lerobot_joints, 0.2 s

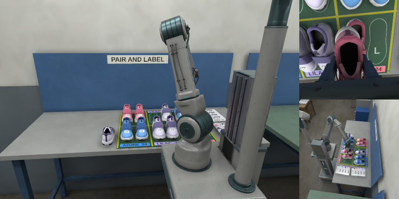R joints 48 20 -63 127 27 46 -38, -16 -362 145, 1 0 -100, -100 0 -1, 47. Torso joints 487. Base. Camera 304 646 585, -9 -94 -34, -100 9 1
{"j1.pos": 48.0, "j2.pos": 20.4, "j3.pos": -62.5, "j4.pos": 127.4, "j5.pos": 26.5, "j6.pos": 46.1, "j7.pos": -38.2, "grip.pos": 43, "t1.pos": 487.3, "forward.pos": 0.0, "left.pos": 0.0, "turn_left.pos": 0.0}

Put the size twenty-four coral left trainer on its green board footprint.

{"j1.pos": 60.9, "j2.pos": 23.5, "j3.pos": -59.8, "j4.pos": 123.7, "j5.pos": 28.3, "j6.pos": 47.6, "j7.pos": -48.6, "grip.pos": 35, "t1.pos": 487.1, "forward.pos": 0.0, "left.pos": 0.0, "turn_left.pos": 0.0}
